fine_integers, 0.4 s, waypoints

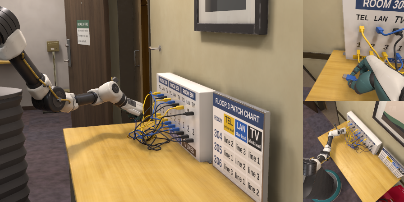R 673 -253 49, 47 29 -84, 54 -84 1, 3, tips 15 34 124, 16 59 125, 6 44 66, -10 40 58, -21 40 53. Base. Camera -886 -1275 496, 84 50 -19, 51 -86 -2
67339,-25264,4893,-27597,-8044,-8243,269,1508,3369,12420,1583,5860,12526,650,4418,6553,-955,4032,5777,-2142,4044,5276,0,0,0

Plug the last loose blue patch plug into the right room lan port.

67264,-25405,5235,-27601,-8053,-8224,0,1643,4708,12007,1784,4590,12096,651,4520,6308,-1017,4320,5553,-2170,4217,5032,12,-11,2
